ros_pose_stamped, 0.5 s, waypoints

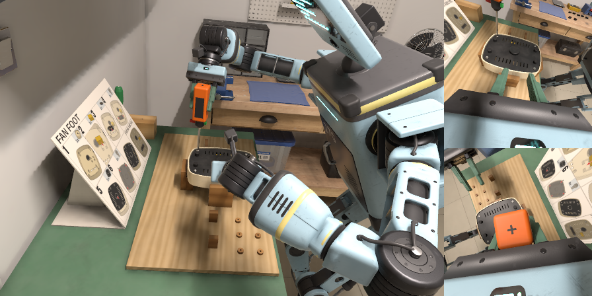R 528 -58 1061, 15 52 -84, 96 -27 1, 42. L 447 145 973, -6 -86 -51, -100 7 0, 40. Base. Camera 572 849 1450, -11 -86 -50, -99 8 9
right_pose: {position: {x: 0.5283, y: -0.0583, z: 1.0611}, orientation: {x: -0.762, y: -0.582, z: -0.227, w: 0.169}}
right_gripper: {position: 0.0419}
left_pose: {position: {x: 0.4472, y: 0.1454, z: 0.9725}, orientation: {x: 0.595, y: -0.635, z: 0.336, w: 0.361}}
left_gripper: {position: 0.0400}
base: {forward: 0.0000, left: 0.0000, turn_left: 0.000}

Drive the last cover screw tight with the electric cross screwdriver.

right_pose: {position: {x: 0.5291, y: -0.0581, z: 1.0541}, orientation: {x: -0.763, y: -0.582, z: -0.223, w: 0.170}}
right_gripper: {position: 0.0322}
left_pose: {position: {x: 0.4479, y: 0.1452, z: 0.9723}, orientation: {x: 0.595, y: -0.635, z: 0.335, w: 0.361}}
